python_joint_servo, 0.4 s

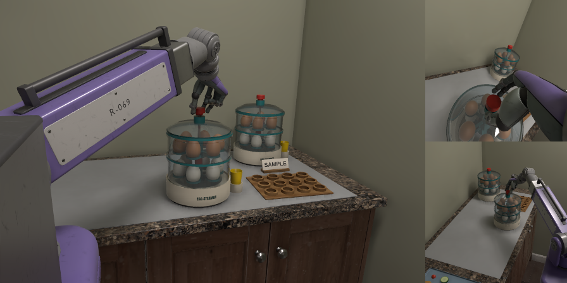R joints 49 109 44 16 -69 12, 515 -409 276, 31 24 -92, 59 -80 0, 42, tips 15 19 122, 24 76 123, 6 76 123, -8 31 77, -18 33 69. Torso joints 698. Base. Camera -388 -167 440, 92 -29 -27, -29 -96 3
arm.servo_j([0.856, 1.901, 0.044, 0.288, -1.213, 0.210])
arm.gripper.move(0.042)
arm.move_thumb(0.015, 0.019, 0.122)
arm.move_index(0.024, 0.076, 0.123)
arm.move_middle(0.006, 0.076, 0.123)
arm.move_ring(-0.008, 0.031, 0.077)
arm.move_little(-0.018, 0.033, 0.069)
torso.move(0.698)
base.move(0.000, 0.000, 0.000)

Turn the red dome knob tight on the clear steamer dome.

arm.servo_j([0.795, 1.926, 0.063, 0.140, -1.286, 0.017])
arm.move_thumb(0.015, 0.018, 0.122)
arm.move_index(0.024, 0.075, 0.123)
arm.move_little(-0.018, 0.033, 0.070)
